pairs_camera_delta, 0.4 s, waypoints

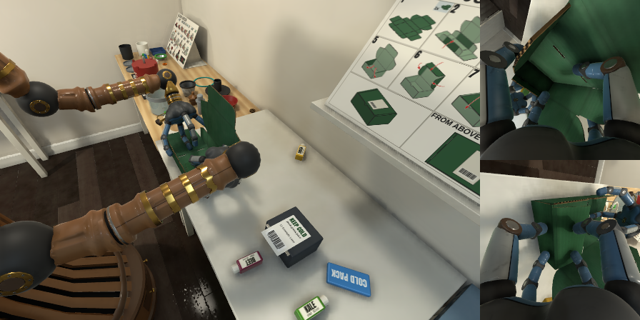R -94 40 767, -35 14 92, 36 -89 27, 74, tips 0 -47 179, 47 0 179, 1 47 179, -47 0 179. L -194 -62 919, 36 93 0, -39 15 91, 74, tips 0 46 176, 92 -1 179, 0 -48 179, -84 5 180. Base. Camera 651, 3 -72 -70

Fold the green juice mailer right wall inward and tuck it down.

R: position x=-1 y=+4 z=+6 rotation rx=-5.5 ry=+2.0 rz=-2.3 grip=-9 thumb thumb_x=+0 thumb_y=+5 thumb_z=+0 index index_x=-5 index_y=-1 index_z=+0 middle middle_x=-1 middle_y=-5 middle_z=+0 ring ring_x=+5 ring_y=+0 ring_z=+0 | L: position x=+0 y=+10 z=+2 rotation rx=-1.5 ry=+0.3 rz=-0.1 grip=+20 thumb thumb_x=+0 thumb_y=+21 thumb_z=+5 index index_x=-4 index_y=-1 index_z=+1 middle middle_x=+0 middle_y=+0 middle_z=+0 ring ring_x=+7 ring_y=+1 ring_z=+1 | base forward=+0 left=+0 turn_left=+0.0
